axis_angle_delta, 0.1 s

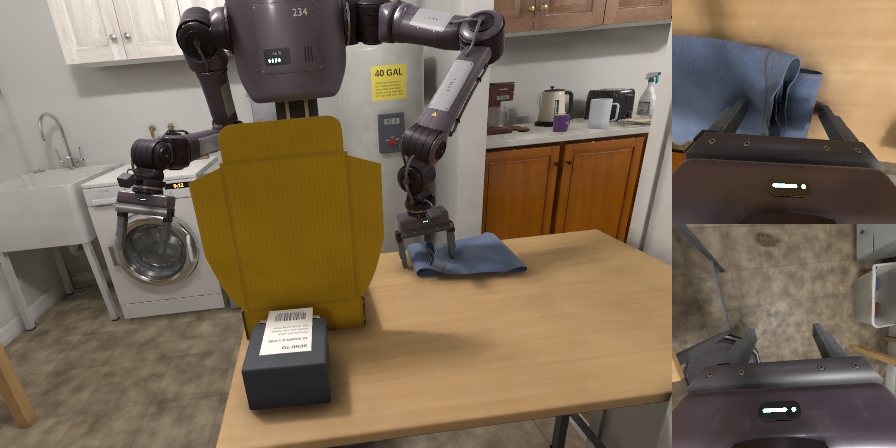R 343 -385 127, 28 -24 -93, -9 -97 22, 81. L 371 273 22, 0 13 -99, -8 -99 -13, 104. Base. Camera 1169 -1 436, -93 7 -35, 10 99 -8

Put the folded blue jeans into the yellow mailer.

right position: 0.0 0.0 0.0
left position: 0.0 0.0 -0.3; rotation: -0.99 -0.01 -0.12 0.3; gripper: 10.4
base: 0.0 0.0 0.0
